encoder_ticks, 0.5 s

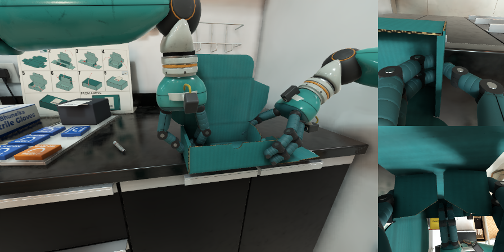R joints 57 58 -41 81 115 -75 -163, 508 -179 28, -7 73 -68, -100 -9 0, 107, tips 0 -62 146, 12 62 147, -12 62 147. L joints 85 28 -62 87 73 -93 -10, 486 -14 29, 9 -5 -99, -11 99 -6, 0, tips 0 9 142, 12 -9 144, -12 -9 144. Torso joints 470. Base. Head -3 20. Camera 200 -5 181, 94 -5 -34, -6 -100 0
2697,2707,1587,2965,3358,1195,190,107,0,-62,146,12,62,147,-12,62,147,3020,2366,1340,3040,2878,994,1931,0,0,9,142,12,-9,144,-12,-9,144,470,0,0,2048,2010,2277

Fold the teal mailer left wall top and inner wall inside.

2698,2708,1587,2966,3358,1195,191,92,0,-33,147,12,38,149,-12,38,149,3018,2364,1338,3039,2878,993,1932,0,0,-12,131,12,7,137,-12,8,137,469,0,0,2048,2010,2277
